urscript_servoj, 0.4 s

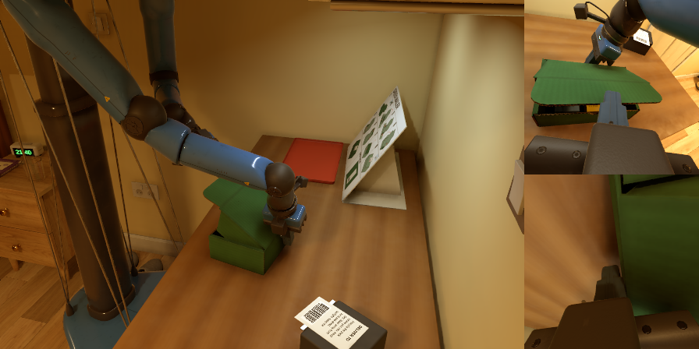R joints -14 34 40 21 -71 97, 592 -9 38, 0 35 -94, -100 -1 0, 0. L joints -49 -27 119 -43 -38 58, 391 1 184, 84 -33 -42, -29 -94 16, 0. Torso joints 753. Base. Camera 900 -816 679, -38 80 -47, 90 43 0
servoj([-0.2469, 0.5936, 0.7065, 0.3663, -1.2332, 1.6945]) # right
rq_move(255) # right
servoj([-0.8474, -0.4699, 2.0689, -0.7441, -0.6546, 1.0209]) # left
rq_move(255) # left
set_torso([0.753])
set_base([0.000, 0.000, 0.0000])

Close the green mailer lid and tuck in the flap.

servoj([-0.2491, 0.5846, 0.7173, 0.3662, -1.2399, 1.6957]) # right
rq_move(241) # right
servoj([-0.8833, -0.4363, 1.8011, -1.3644, -0.5234, 1.5994]) # left
set_base([0.000, 0.000, 0.0004])
